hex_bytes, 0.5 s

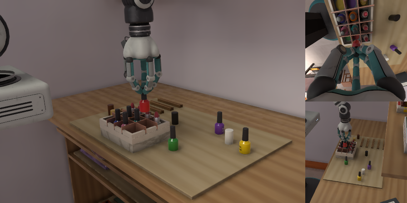R -38 228 861, 0 100 0, 92 0 -40, 10, tips 0 -12 146, 13 -4 145, 8 11 145, -8 11 146, -12 -4 145. Base. Camera 1270, -1 30 95, 100 5 0

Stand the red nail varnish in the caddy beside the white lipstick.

806804A91800800800FFF800800800800800800800800800800800800800800800800800800
